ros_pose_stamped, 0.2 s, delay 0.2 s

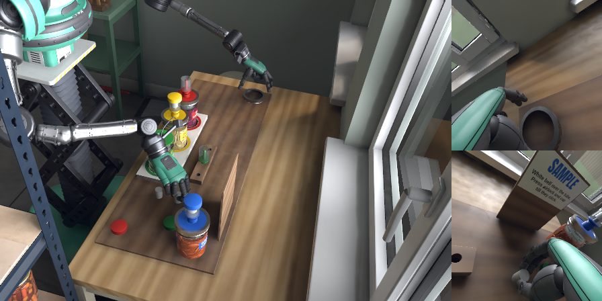R 514 -270 43, 5 -2 -100, 87 -50 6, 15, tips 15 33 124, 24 63 125, 6 63 125, -10 40 63, -21 40 57. L 620 362 58, 0 0 -100, -97 -25 0, 96, tips 15 12 123, 24 -105 124, 6 -106 126, -10 -40 66, -22 -39 59. Base. Camera 806 -1079 963, -14 74 -65, 97 25 7
right_pose: {position: {x: 0.5138, y: -0.2701, z: 0.0429}, orientation: {x: 0.865, y: 0.501, z: 0.016, w: 0.023}}
right_gripper: {position: 0.0150}
right_thumb: {thumb_x: 0.0152, thumb_y: 0.0330, thumb_z: 0.1237}
right_index: {index_x: 0.0237, index_y: 0.0630, index_z: 0.1252}
right_middle: {middle_x: 0.0065, middle_y: 0.0630, middle_z: 0.1247}
right_ring: {ring_x: -0.0098, ring_y: 0.0399, ring_z: 0.0633}
right_little: {little_x: -0.0214, little_y: 0.0396, little_z: 0.0570}
left_pose: {position: {x: 0.6199, y: 0.3622, z: 0.0577}, orientation: {x: -0.792, y: 0.610, z: -0.001, w: 0.001}}
left_gripper: {position: 0.0960}
left_thumb: {thumb_x: 0.0148, thumb_y: 0.0123, thumb_z: 0.1229}
left_index: {index_x: 0.0238, index_y: -0.1054, index_z: 0.1243}
left_middle: {middle_x: 0.0063, middle_y: -0.1061, middle_z: 0.1256}
left_ring: {ring_x: -0.0097, ring_y: -0.0399, ring_z: 0.0660}
left_little: {little_x: -0.0215, little_y: -0.0395, little_z: 0.0592}
base: {forward: 0.0000, left: 0.0000, turn_left: 0.000}

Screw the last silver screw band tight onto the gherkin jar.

right_pose: {position: {x: 0.5128, y: -0.2664, z: 0.0945}, orientation: {x: 0.860, y: 0.510, z: 0.016, w: 0.023}}
right_gripper: {position: 0.0000}
right_thumb: {thumb_x: 0.0160, thumb_y: 0.0440, thumb_z: 0.1207}
right_index: {index_x: 0.0227, index_y: 0.0566, index_z: 0.1234}
right_middle: {middle_x: 0.0055, middle_y: 0.0562, middle_z: 0.1226}
right_ring: {ring_x: -0.0098, ring_y: 0.0399, ring_z: 0.0585}
right_little: {little_x: -0.0203, little_y: 0.0408, little_z: 0.0544}
left_thumb: {thumb_x: 0.0149, thumb_y: 0.0125, thumb_z: 0.1233}
left_index: {index_x: 0.0237, index_y: -0.1056, index_z: 0.1242}
left_middle: {middle_x: 0.0063, middle_y: -0.1063, middle_z: 0.1256}
left_ring: {ring_x: -0.0097, ring_y: -0.0399, ring_z: 0.0659}
left_little: {little_x: -0.0213, little_y: -0.0394, little_z: 0.0590}
